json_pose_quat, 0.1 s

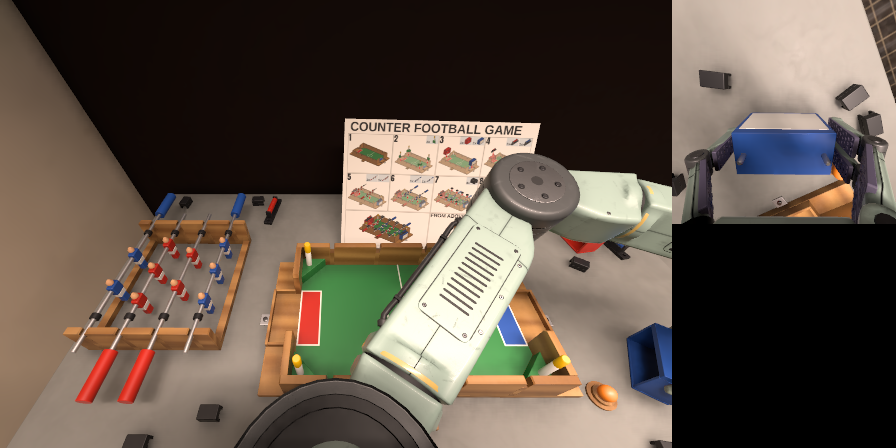R 391 -570 54, 0 0 -100, -85 52 0, 101. Base. Head 0 46. Camera 236 0 547, 69 0 -72, 0 -100 0
{"arm": {"position": [0.391, -0.570, 0.054], "rotation": [0.002, -0.488, 0.873, 0.001], "gripper": 0.101}, "base": [0.000, 0.000, 0.000], "head": [-0.001, 0.804]}

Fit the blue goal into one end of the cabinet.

{"arm": {"position": [0.393, -0.565, 0.063], "rotation": [0.002, -0.495, 0.869, 0.001], "gripper": 0.092}, "head": [0.000, 0.802]}
